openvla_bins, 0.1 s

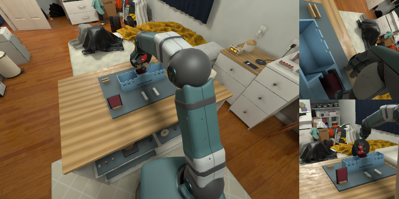R -62 -212 798, 25 52 81, -67 -52 54, 45, tips 15 19 124, 22 82 125, 4 75 125. Base. Camera 628, 0 -62 -78

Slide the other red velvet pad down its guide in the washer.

123 129 117 126 123 104 121 128 128 128 127 126 128 128 128 128 128 128 128
